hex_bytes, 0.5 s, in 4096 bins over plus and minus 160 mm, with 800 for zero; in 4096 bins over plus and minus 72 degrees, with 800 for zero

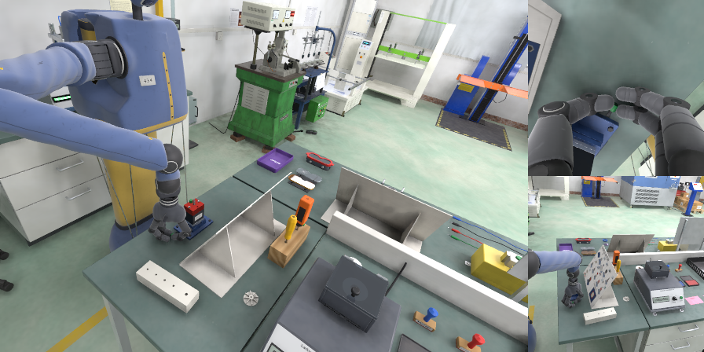R -226 824 714, -1 100 1, -99 -1 10, 2, tips 0 -14 158, 15 9 159, -15 11 160. Base. Camera 826, 9 57 82, 99 -15 0

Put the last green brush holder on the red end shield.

8028057257FF7F9800FFF800800800800800800800800800800800800
